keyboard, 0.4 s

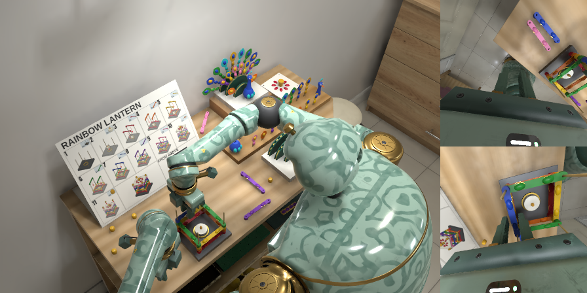R -94 1081 682, 0 100 -1, 67 -1 -74, 22. L -137 1035 474, 0 100 0, 36 0 93, 22. Base. Camera 1166, 0 76 65, 100 0 0

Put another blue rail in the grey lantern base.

R> d3 r30 w1 q1 L> a5 f4 w10 q6 z22
